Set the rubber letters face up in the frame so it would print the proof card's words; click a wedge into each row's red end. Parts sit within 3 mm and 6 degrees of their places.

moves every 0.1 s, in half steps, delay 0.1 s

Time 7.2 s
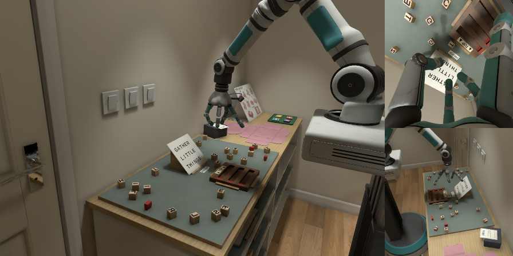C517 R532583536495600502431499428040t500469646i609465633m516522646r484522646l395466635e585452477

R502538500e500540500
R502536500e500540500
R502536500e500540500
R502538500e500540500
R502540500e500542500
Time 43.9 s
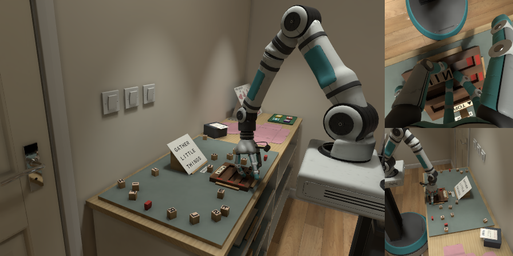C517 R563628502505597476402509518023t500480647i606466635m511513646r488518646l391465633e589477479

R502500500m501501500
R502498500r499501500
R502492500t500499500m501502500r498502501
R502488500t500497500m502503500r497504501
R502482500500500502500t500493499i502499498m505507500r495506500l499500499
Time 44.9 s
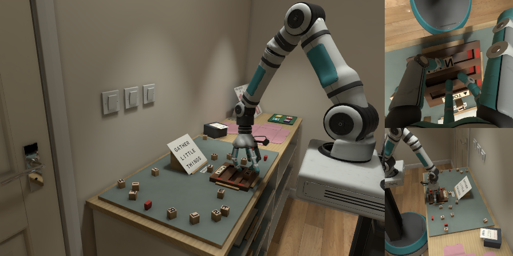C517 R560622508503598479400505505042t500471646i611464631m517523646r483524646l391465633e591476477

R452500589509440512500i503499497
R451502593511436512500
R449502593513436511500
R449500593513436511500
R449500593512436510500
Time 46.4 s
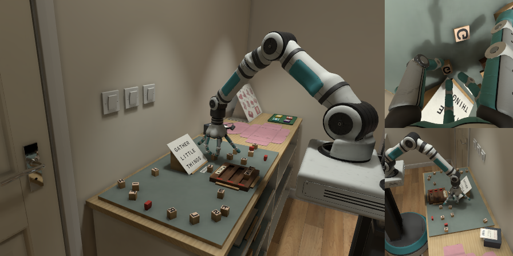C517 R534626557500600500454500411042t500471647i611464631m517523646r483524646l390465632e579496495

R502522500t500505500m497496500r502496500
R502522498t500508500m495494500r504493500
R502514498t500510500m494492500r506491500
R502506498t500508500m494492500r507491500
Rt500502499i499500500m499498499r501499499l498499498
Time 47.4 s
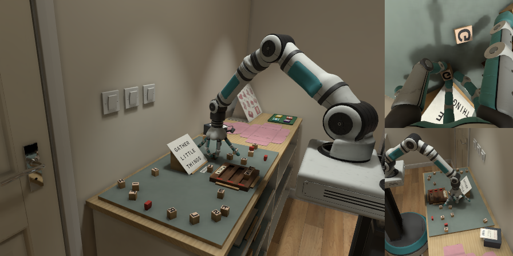C517 R534629557500600500454500411024t500481646i609465633m511515646r487518647l392465633e578498496

R519470455499526496500
R529474428499542496500t500502499i499500500r501496498l497499497
R537480410499554494500
R543484400498560492500
R544488396498564492500
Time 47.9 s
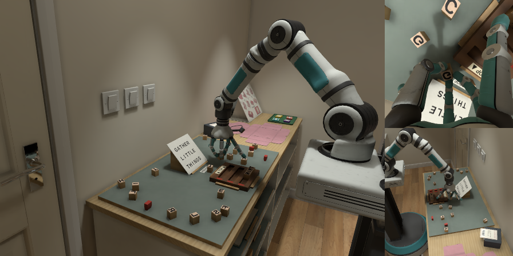C517 R541622540503600499425502433023t500481647i606466636m510514646r487518647l396466637e582487487

R546488393498566492500
R546486393500564492500
R546486395500564492500
R543488398500562492500
R539492409500556492500
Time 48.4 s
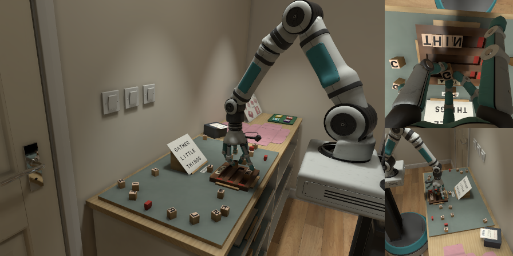C517 R553619511508600496401508488023t500481647i604466637m510514646r487518647l396466637e588475472

R533496427501546494500
R522502450501532496500
R514506472499518496500
R506504488
R503502497
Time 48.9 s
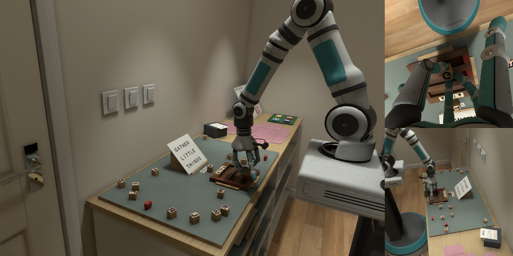C517 R559620496512599494403513520023t500481647i604466637m510514646r487518647l396466637e591470465

R502500502500500500500
hold
hold
R504516501498496500500
R505530503498494498500
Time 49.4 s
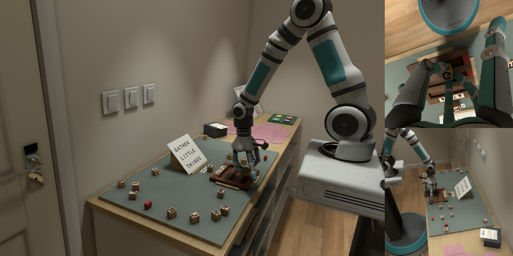C517 R559620496512599493403513519023t500481647i604466637m510514646r487518647l396466637e590470465

R505528503
R502518502
R500508502503500503500
R498502502503500505500
R502504500504500509500
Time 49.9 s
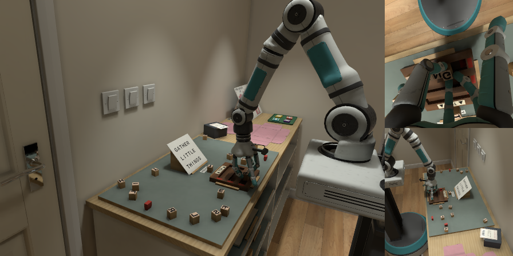C517 R560626497512599494402512517023t500481647i604466637m510514646r487518647l396466637e587474469

R505508497507500513500
R508510498507500513500
R508508500507500511500
R506506501
R504502501
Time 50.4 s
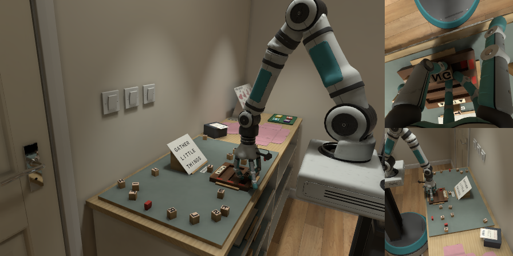C517 R560628497502600499402502518023t500481647i604466637m510514646r487517647l396466636e588473469

R504500501
hold
hold
R502500500t500502499i504499497r501497499
Rt500501500i501500499r500499500l499500499
Rt500499500i499500500r500501500l499500500
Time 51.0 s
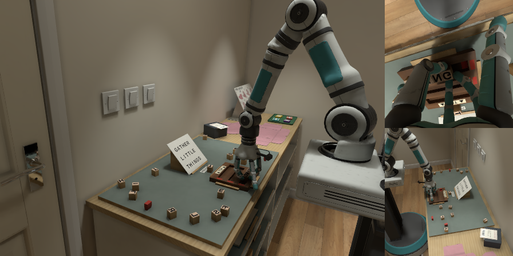C517 R561629497502600499402502517023t500481647i605466636m510514646r488518647l395466636e589473469

R502496500i499500501m501501500
R502492500t500499500r499501500
R502488500t500499500m501502500l500499500
R502482500t500497500i499500501m502503500r498502500
R496476493500502502500t500493500i502499498m504506501r496505500l498499498
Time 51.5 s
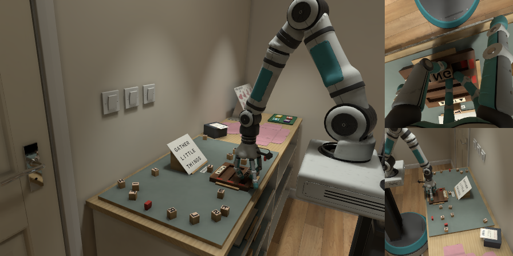C517 R561627497502600499402502517026t500479647i605466636m511516646r487519647l395465636e589472468

R483478471500506500500t500492500i505499496m505507501l495499496
R469484445502510500500i505499496r497503500
R454492422502516500500i504499497l493499494
R444496406502520500500i504499496l496499496
R441498401502520500500i504499496l497499497
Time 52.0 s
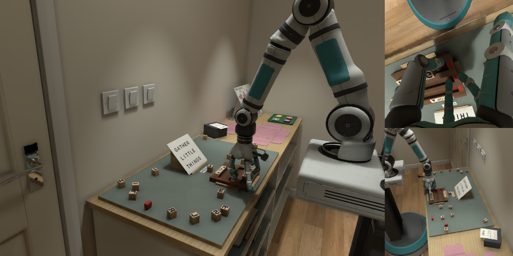C517 R552623484502600500404502527042t500471647i609465633m516523647r483524647l390464632e589469459

R441500401502520500500l496499496
R441502401500520500500l497499497
R441502401500520500500i501499499l496499496
R441500401500520500500
R441500401500520500500
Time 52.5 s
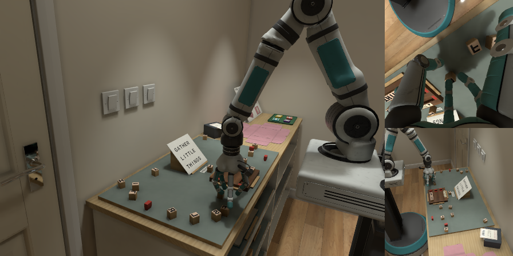C517 R536623456504600503411502545042t500471647i613463629m517523647r483524647l390464632e581470446

R444502406500520502500
R451506417500518502500
R465508442500512500500
R480510467500508500500
R493506485
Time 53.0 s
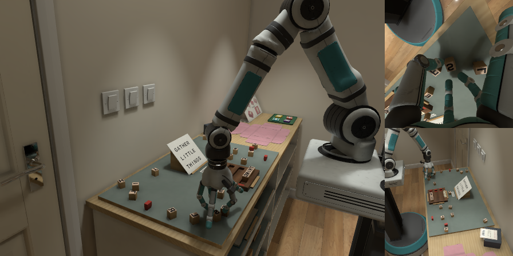C517 R523625435505600504418502558042t500471647i613463629m517523647r483524647l390465632e573474435

hold
hold
hold
hold
R502512502498502500500t500503500m499498500r502498500l497499497
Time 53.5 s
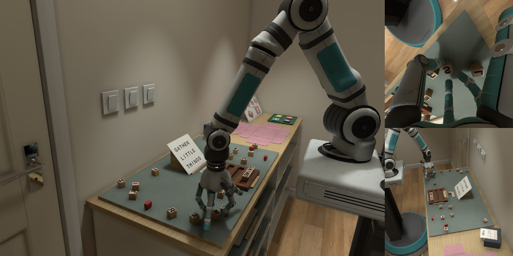C517 R522626434504600504419501559042t500471647i613463629m517523647r483524647l390465632e571475434

R502524502t500506500m497496500r504495500
R502522502t500509500m495493500r505493500
R502514502t500510500m494491500r506491500
R502506502t500506500m497495500r504495500
Rt500502499m497495499r501498499
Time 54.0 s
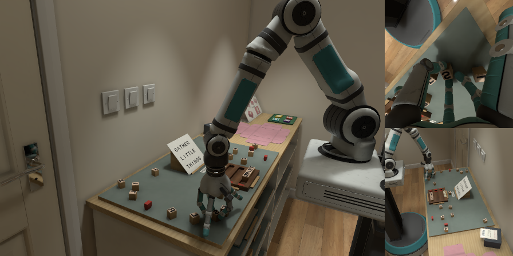C517 R522630434504600503420502559024t500480648i613463629m512516647r488517648l390464632e568478435

Rt500504498i499501501m499498499r502496498l498499498
R502496502i497501503m499499499l499500499
R502484502i495502504l500499500
R505468503i495502504l501500500
R512452516500498500500
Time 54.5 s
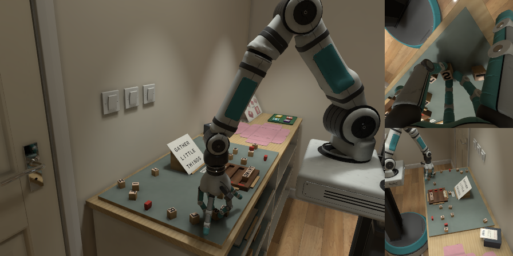C517 R522628434504600503419502559022t500481647i609465633m510513646r488518648l391464633e569477435

R522442536500492498500
R539452563497486497500i499500501l502501502
R554472584497482495500
R558488594497480495500
R558496596497478495500
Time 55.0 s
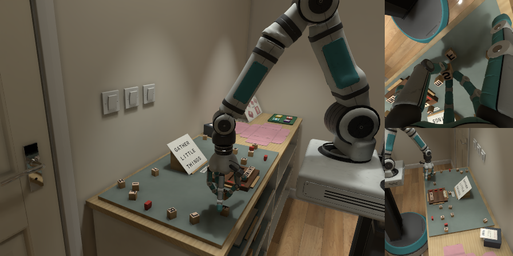C517 R532618450507600501413505550022t500481647i606465634m510513646r488518648l393465634e581470441

R559500598497478495500
R561500597497480495500
R561500597497480495500
R558500596497478495500
R555504590499480494500
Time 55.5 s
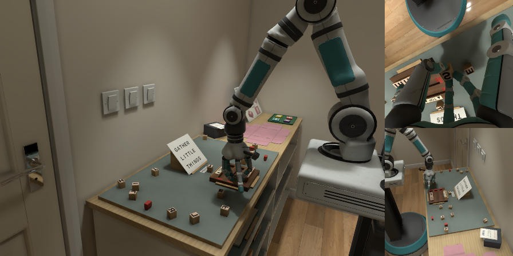C517 R547618476511599498406511531022t500481647i606465635m510513646r488518648l394466635e587468452

R549506581499482496500
R533508558499488496500
R520510533500492498500
R509506514
hold
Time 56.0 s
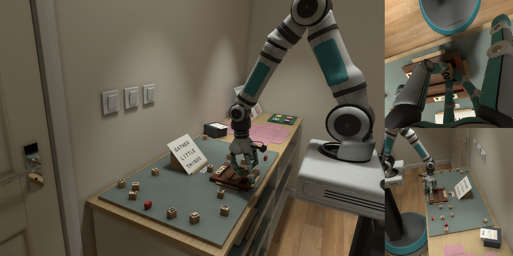C517 R557620491514599498403514519022t500481647i606465635m510513646r488518648l394466635e589470461

R502500500
hold
hold
hold
R504516501502500500500t500502499r503495497l501500500
R506530501504498499500
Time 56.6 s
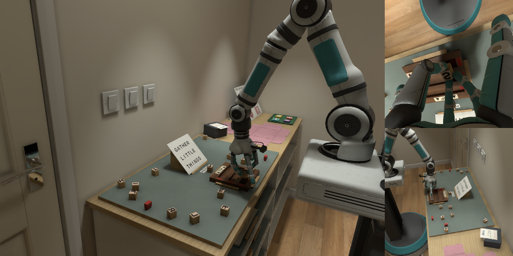C517 R557620491514599498403514519022t500481647i606465635m510513646r488518648l394466635e589470461

R504528501
R504518501
R502508502503500503500
R500502502504500507500
R502504502505500511500
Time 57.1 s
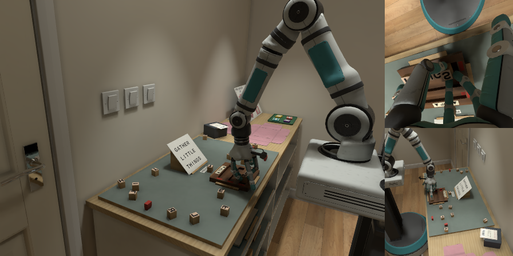C517 R557626492514599501403513519022t500480647i606465635m510513646r488517647l395466635e585473464

R506508499507500513500
R506510499507500513500
R508508498507500511500
R506504501
R505502503
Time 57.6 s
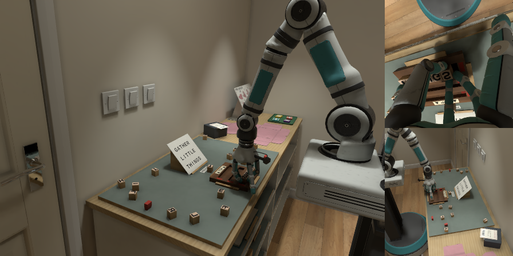C517 R558628492503600506402502519022t500480647i606465635m510513646r488517647l395466635e586472464

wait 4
Rr501496499
Rt500501500r500499500
Rt500499500r500501500
R502498500m501501500
R502492500t500499500r499501500
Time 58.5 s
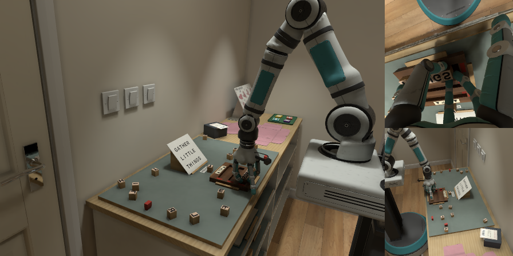C517 R558629492503600507402501519023t500480647i606465635m510513646r488518648l395466635e586472464

R502486500t500499500m501502500
R500482500t500497500m502503500r498502500
R494478499t500494499i502499498m504506500r496504499l498499498
R468478493498502500500t500492499i504499496m505508500r496505499l495499496
R437484483498504500500i505498496l495499496
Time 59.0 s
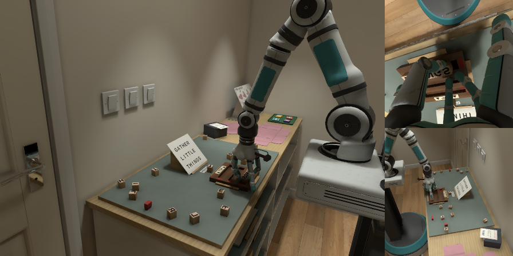C517 R557624492503600506402501519033t500475647i607465634m513518646r485521647l394465634e589470462

R411492477498504500500t500497500i505499496m503504501r498502500l495499496
R396496474498504502500i503499498l497499498
R388498474498506502500
R387500472498506502500l499499499
R389500472497506503500
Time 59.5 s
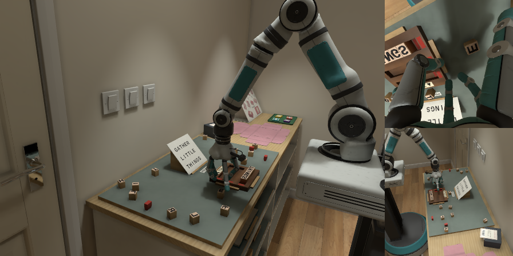C517 R530623485503600505403501524042t500471647i612464630m517523647r483524647l388464630e579474458

R390498473497506503500
R390498473498506502500
R389500472498506502500
R389500472497506503500
R390500473497506503500
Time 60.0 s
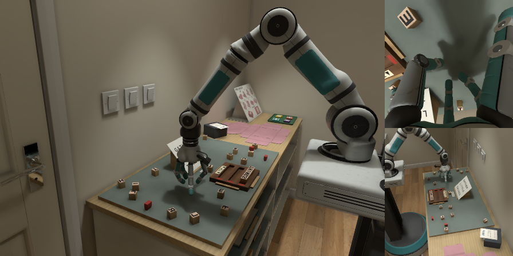C517 R499623477502600503405501530042t500470647i613463629m517523647r483524647l388463629e564483455

R390498475498506502500
R390498473498504502500
R389500472498504502500
R390500473498506502500
R394500475497506503500
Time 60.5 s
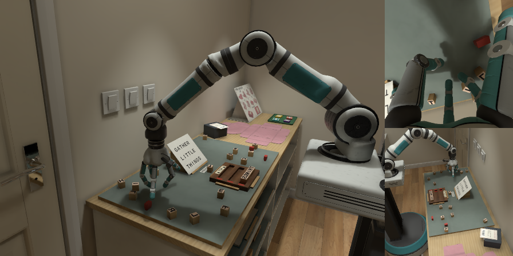C517 R467624469502600501406501535042t500470647i613463629m517523647r483524647l388463629e549499452

R407502478497506503500
R433506484
R461508492
R485504497
hold
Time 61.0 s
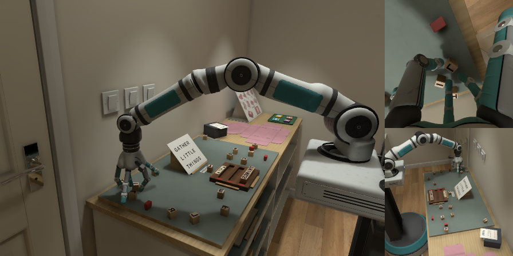C517 R448626465501600500407501538042t500471647i613463629m517523647r483524647l388463629e539517450

hold
hold
hold
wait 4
R502510502t500503500m498497500r502497500
R502520502500500502500t500507500m496494500r504494500
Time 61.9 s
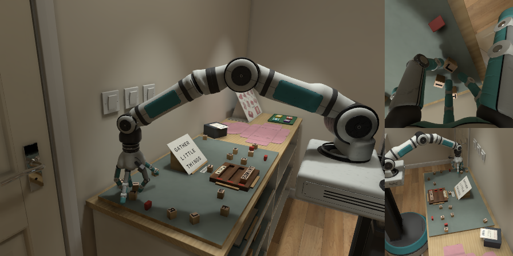C517 R448626465501600500407501538042t500471647i613463629m517523647r483524647l388463629e538518450

R502522502t500510500m494492500r506492500
R504514499t500511500m493491500r507491500
Rt500505500m496495500r504495500
Rt500499499m500499499r503495499
Rt500503498i499500501m498495497r501499499l501501502
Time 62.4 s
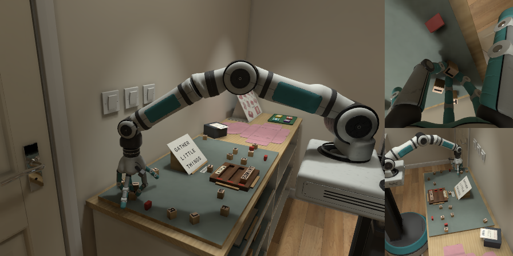C517 R448630465500600500407500538023t500480648i613463629m511517648r490514647l388463629e538520450

R502498502i498501502m498496497r500500499l503501503
R502484502t500505498i497501502m498496498r500500499l505502504
R509472504t500504499i497501502l504502504
R533468517500504498500i497501502l503501503
R560472532500506498500i497501503l503501502
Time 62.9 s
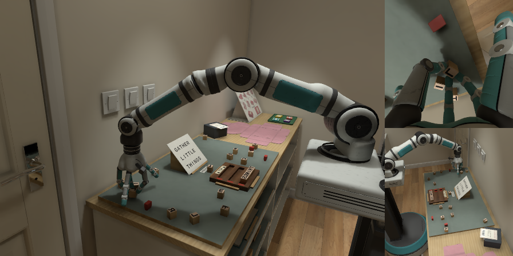C517 R449627465500600500407500538021t500480647i609465632m511517647r491513646l391465633e539518450

R586478544498508498500l500499500
R602484553497510497500t500504498l499500499
R607490556499512496500l501500500
R607492556499512496500l500500499
R607492556499512496500i501500499
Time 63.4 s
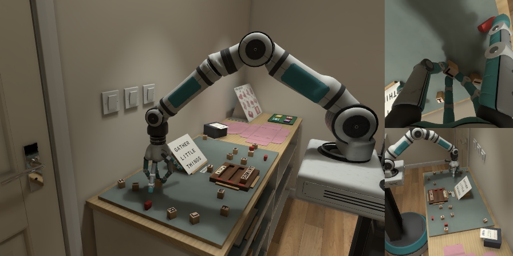C517 R474623478502600499411502546021t500481647i606465635m511517647r491513646l396466636e549499456

R607492556499512494500
R606492554499512494500
R606492554499510496500i499500501m499495498
R609490556499510496500
R607490556499512496500
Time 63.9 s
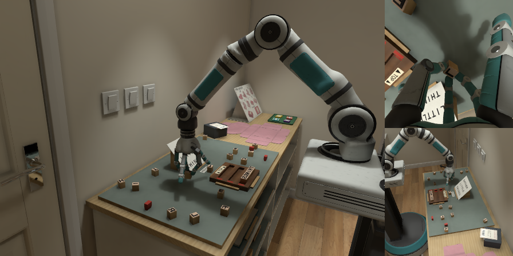C517 R503621493505600497417506555021t500481647i607465634m512517647r491513646l396466637e563487463

R607492556499512496500i501500499
R607494556499512494500
R606492554499512494500
R604492555501510496500i499500500m498495498
R607492556501510496500
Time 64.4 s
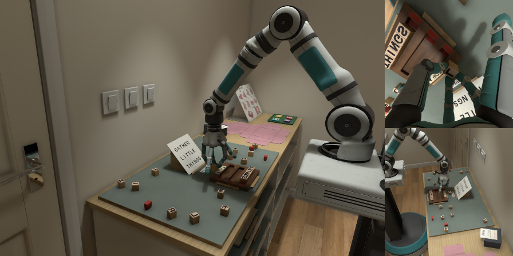C517 R532619509508600495424510564021t500481647i607465634m512517648r491513646l396466637e577479470

R607494556499512494500
R600494551499512494500
R590498545501510496500
R565504535502506498500
R539508520502504498500
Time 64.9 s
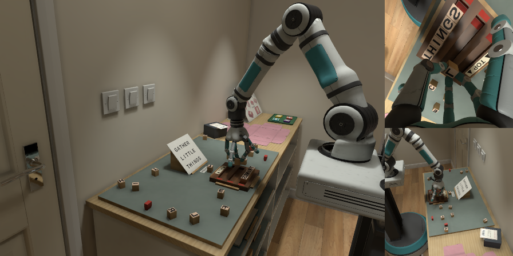C517 R558618523510599494431512571021t500481647i606466635m512517648r491513646l396466637e589476476

R516506507
R504500501
hold
hold
hold
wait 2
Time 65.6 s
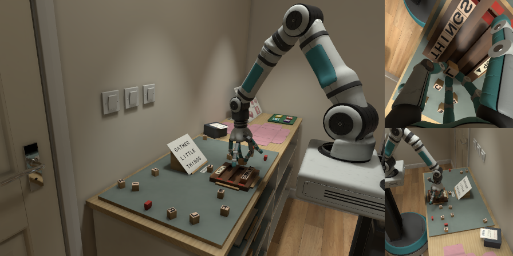C517 R561620524512599494432512572021t500481647i606466635m512517648r491513646l396466637e590477478

R502500498
hold
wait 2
R502514500498502500500
R504530501498504500500
R504530501
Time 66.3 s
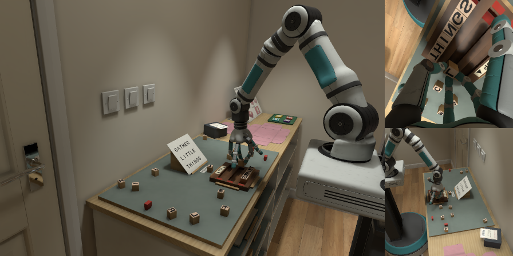C517 R561622524511599493433513573021t500481647i606466635m512517648r491513646l396466637e590477479

R502518502
R500506500503500503500
R500502500503500505500
R502504500506500509500
R505508497507500513500
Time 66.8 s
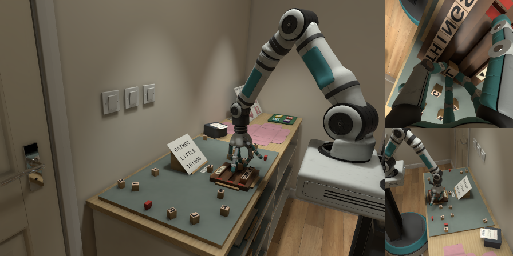C517 R561626525509599494433510574021t500481647i606466635m512517648r491513646l396466637e589479482

R507508496507500513500
R508508498507500511500
R506506501
R505502503
hold
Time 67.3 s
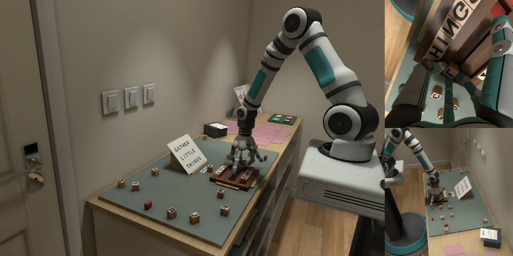C517 R562628524500600499433501574021t500481647i606466635m512517648r491513646l396466637e591478481

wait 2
R502500500t500501499m498498499l497499498
Rt500499500m500499500l499500500
Rm501500500
R502496500m501501500r499501500l501500501
R502492500t500499500r499502500
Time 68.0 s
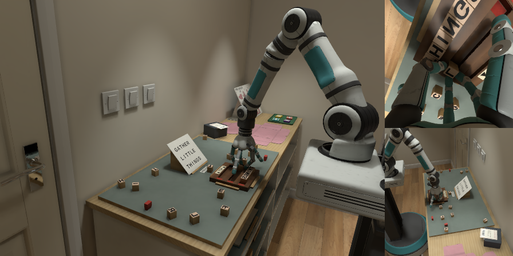C517 R562628525500600499433501574023t500479647i606466635m513517648r491513646l396466637e591478482

R502488500m501501500r498502500
R500480498t500495500m503504500r497505501l499500499
R492474494t500493500i504499497m504506499r494508501l495499496
R467472483500498500500t500493500i505498496r495508501l493498494
R437472473500494500500i505498496m502503499r496505500l493498494
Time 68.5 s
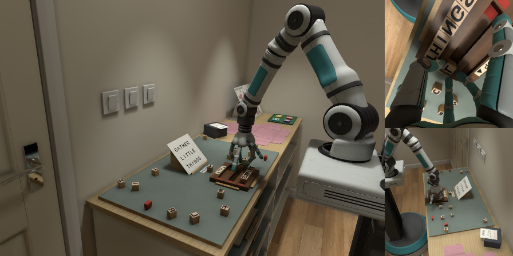C517 R561624524500600499433501574036t500473647i607465633m516522647r486519646l394466635e592476479

R412474464500494500500i504499497r498503500
R399476459500494500500l497499497
R393478454500492500500i501500499
R393480454498490500500
R395482454498486502500
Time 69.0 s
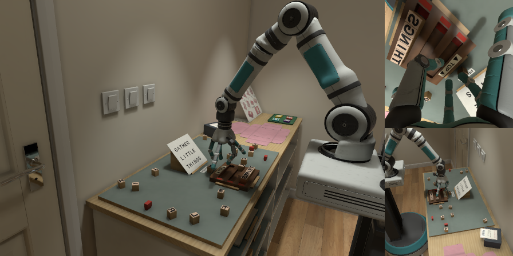C517 R535617513501600500428501569042t500471647i612464630m517524647r483523646l388464630e584476471

R394486456500482502500m500499500
R392490457500476500500
R392494457498472500500
R393498454498468500500
R393500454500462500500
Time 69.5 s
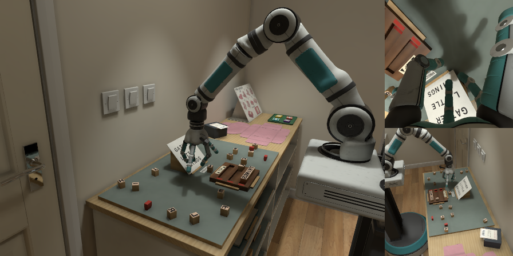C517 R505615501502600500415502552042t500471647i612464629m517523646r483523646l387464629e570482466

R394506456500454500500
R394510456498448500500
R396514458498444498500
R399518459500440498500
R398520457498438500500
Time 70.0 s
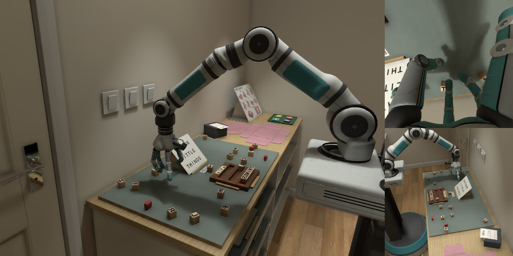C517 R478617490504600500401504513042t500471647i612464629m517523646r483523646l387464629e554496461

R398520457498438500500
R408520463498442498500
R421520468498450498500
R446516479498466500500
R471514488500482502500
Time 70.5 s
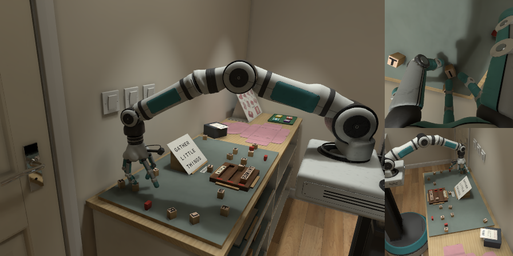C517 R450624478507600501410506456042t500471647i612464629m517523646r483523646l387464629e539520457

R489506496
R500500498
R502496502498500502500
hold
hold
